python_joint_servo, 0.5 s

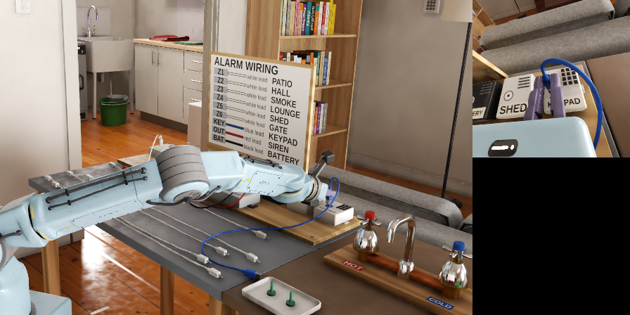R joints 74 66 52 63 -125 5 -106, 622 -615 864, 81 -48 -34, -51 -86 1, 11. Torso joints 356. Base. Camera -759 -726 1344, 93 25 -28, 27 -96 4
arm.servo_j([1.285, 1.157, 0.902, 1.094, -2.189, 0.087, -1.842])
arm.gripper.move(0.011)
torso.move(0.356)
base.move(0.000, 0.000, 0.000)

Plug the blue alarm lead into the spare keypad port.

arm.servo_j([1.302, 1.187, 0.946, 1.101, -2.235, 0.112, -1.856])
arm.gripper.move(0.000)
